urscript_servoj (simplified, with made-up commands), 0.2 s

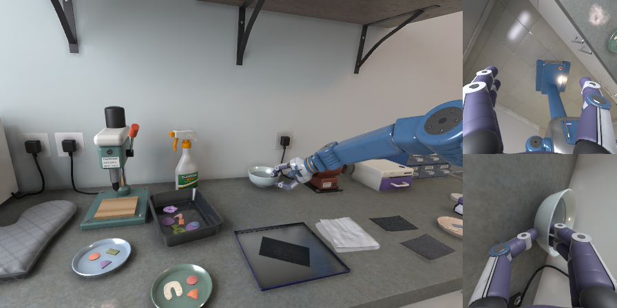R joints 127 58 55 26 -23 -76, 664 -695 37, 78 -10 -61, 61 -7 79, 6, tips 0 -12 146, 12 12 147, -12 12 147. L joints 161 0 73 0 -88 90, 547 225 310, 0 0 -100, 0 -100 0, 126, tips 0 75 145, 12 -74 147, -12 -74 147. Torso joints 685. Camera 364 84 380, 53 -80 -29, -82 -56 5
right: servoj([2.2209, 1.0082, 0.9669, 0.4611, -0.4062, -1.3268])
right: rq_move(242)
right: set_thumb([0.000, -0.012, 0.146])
right: set_index([0.012, 0.012, 0.147])
right: set_middle([-0.012, 0.012, 0.147])
left: servoj([2.8146, -0.0001, 1.2698, 0.0000, -1.5285, 1.5708])
left: rq_move(0)
left: set_thumb([0.000, 0.075, 0.145])
left: set_index([0.012, -0.074, 0.147])
left: set_middle([-0.012, -0.074, 0.147])
set_torso([0.685])

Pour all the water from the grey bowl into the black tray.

right: servoj([2.2214, 1.0093, 0.9682, 0.4617, -0.4052, -1.3285])
right: rq_move(255)
right: set_thumb([0.000, 0.011, 0.133])
right: set_index([0.012, -0.004, 0.139])
right: set_middle([-0.012, -0.004, 0.139])
